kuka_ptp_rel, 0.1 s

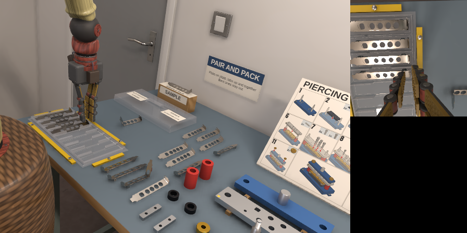R joints -24 2 43 111 -2 22 115, 417 164 39, 5 0 -100, 100 1 5, 13. Torso joints 243. Base. Camera -69 -593 485, 70 57 -42, 68 -72 16

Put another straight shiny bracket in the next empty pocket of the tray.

PTP_REL {A1 -0.02, A2 -0.62, A3 -0.45, A4 0.28, A5 0.07, A6 0.78, A7 -0.06}
